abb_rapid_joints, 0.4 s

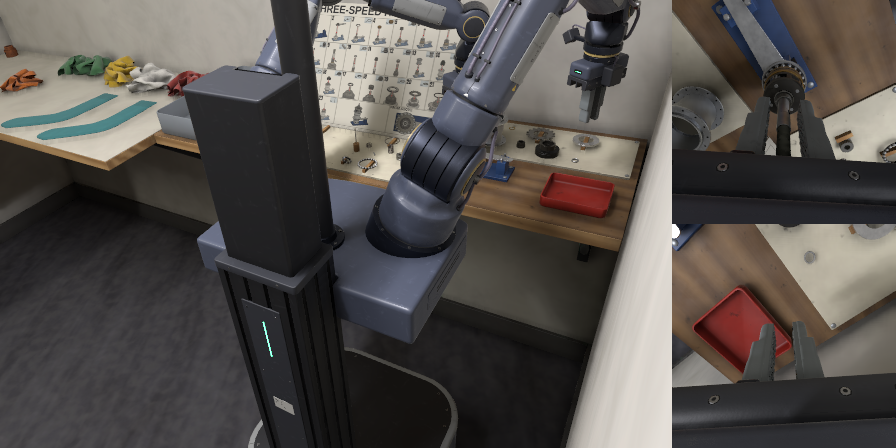R joints 6 24 -12 88 -16 63 -67, 474 -368 992, 0 0 -100, 84 -54 0, 15. L joints -26 56 30 80 -41 70 -57, 422 -124 960, 1 0 -100, -81 59 0, 24. Torso joints 517. Base. Camera -661 -476 1501, 67 46 -58, 51 -86 -9
T_ROB_R: MoveAbsJ [5.6,23.6,-11.6,88.3,-16.5,63.4,-66.9], vmax, fine, tool0;
T_ROB_R: g_MoveTo 14.7;
T_ROB_L: MoveAbsJ [-26.0,55.9,29.6,80.3,-40.9,70.4,-57.2], vmax, fine, tool0;
T_ROB_L: g_MoveTo 24.2;
Set_torso [517.2];
Set_base [0.0,0.0,0.0];

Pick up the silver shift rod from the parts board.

T_ROB_R: MoveAbsJ [-0.1,19.2,-9.4,89.5,-17.3,68.9,-63.1], vmax, fine, tool0;
T_ROB_L: MoveAbsJ [-26.8,49.0,31.1,77.3,-36.3,78.9,-56.6], vmax, fine, tool0;
T_ROB_L: g_MoveTo 50.2;
Set_base [0.1,0.0,0.0];
